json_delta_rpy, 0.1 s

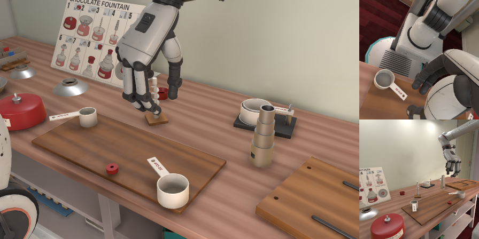R 443 -56 216, 22 -5 -97, -94 27 -23, 35, tips 21 38 176, 34 95 177, 9 95 178, -14 57 94, -31 55 85. Base. Camera -107 -448 553, 73 46 -50, 53 -85 0

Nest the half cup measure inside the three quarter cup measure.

{"arm": {"position": {"x": -6.5, "y": 2.6, "z": -24.1}, "rotation": {"roll": 1.2, "pitch": 3.1, "yaw": -2.9}}}
